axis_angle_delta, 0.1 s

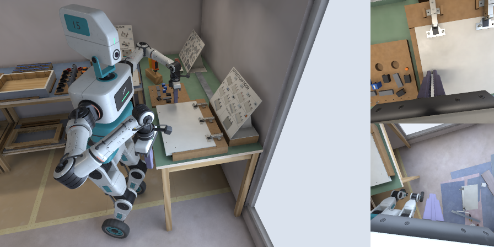R 378 -340 279, 0 0 -100, 0 -100 0, 0. L 313 411 88, -1 0 -100, 40 -92 -1, 8. Base. Camera 636 -933 1028, -14 76 -64, 98 19 1

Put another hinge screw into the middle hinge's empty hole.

right position: 0.0 0.0 0.0
left position: 4.0 -3.0 0.1; rotation: -0.42 -0.86 -0.30 0.4; gripper: 0.0
base: 0.0 0.0 0.0
